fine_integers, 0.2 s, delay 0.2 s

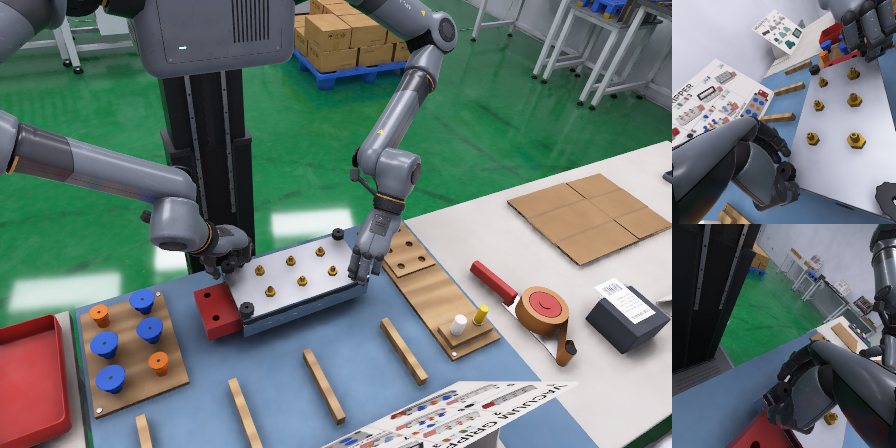R 307 -82 98, 0 0 -100, -39 92 0, 36, tips 17 20 124, 26 72 124, 6 73 124, -13 40 67. L 422 173 101, -1 0 -100, -67 74 0, 36, tips 17 -21 123, 26 -73 125, 6 -73 124, -13 -40 67. Base. Camera 937 -230 821, -62 39 -68, 46 88 9
30733,-8205,9768,-6212,30771,-44,3571,1719,2048,12358,2585,7234,12421,560,7305,12440,-1311,4027,6665,42216,17304,10075,11316,-29182,-3,3574,1667,-2061,12327,2586,-7257,12478,560,-7312,12448,-1309,-4003,6667,0,0,0

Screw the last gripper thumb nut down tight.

30669,-8184,9950,-18380,25543,-90,2631,1718,2548,12358,2585,6884,12421,560,6855,12440,-1313,4033,6668,42359,17287,9999,22413,-21975,65,2663,1667,-2461,12327,2586,-6758,12478,560,-6862,12448,-1311,-3992,6650,-3,0,5
